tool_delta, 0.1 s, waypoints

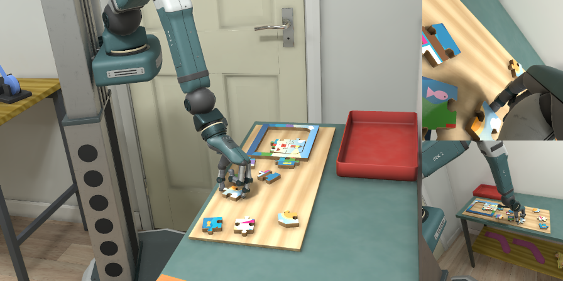R -13 674 1161, -15 97 -20, 75 -2 -66, 35, tips 14 10 124, 15 78 125, 7 43 71. Camera 699, -4 42 91, 99 10 0

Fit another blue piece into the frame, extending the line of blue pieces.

R501501500505521529485t502503500i500498500m500500499
